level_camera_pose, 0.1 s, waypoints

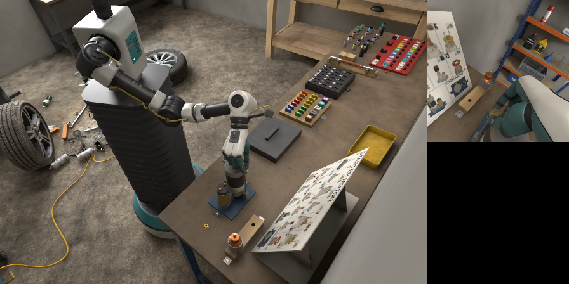R 32 767 580, 18 95 -23, -49 -12 -87, 1, tips 15 35 124, 16 57 126, 7 44 69, -10 40 62, -21 40 56. Base. Camera 970, -7 73 68, 100 10 0
R508692395518595477451488413001t500500500i500500500m500500500r500500500l500500500 B500500500

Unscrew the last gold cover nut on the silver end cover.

R508692395511599489517488402000t501513496i502485495m500500497r500501497l500501498
